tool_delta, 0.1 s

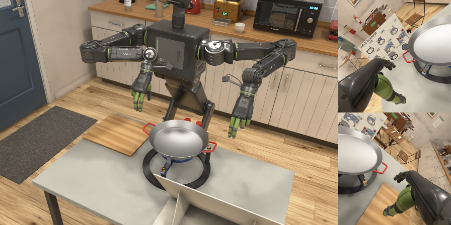R -91 741 1177, 0 100 0, -39 0 -92, 89, tips 15 -5 124, 23 99 125, 6 99 125, -10 40 66, -21 40 59. L 300 735 996, 0 100 1, 40 -1 92, 90, tips 15 6 124, 23 -100 125, 6 -99 125, -10 -41 66, -22 -39 60. Base. Camera 967, 2 56 83, 100 -3 0

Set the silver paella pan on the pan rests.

done
